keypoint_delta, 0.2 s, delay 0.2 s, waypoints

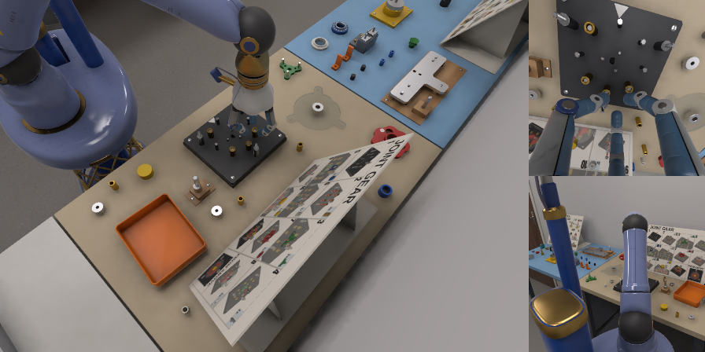R -10 578 442, 0 100 0, 87 1 49, 24, tips 0 -21 146, 17 10 146, -17 10 147. Base. Camera 1517, 3 88 47, 100 -3 0

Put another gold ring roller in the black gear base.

R494486454500500501492501497t500501500i499499500m500500500
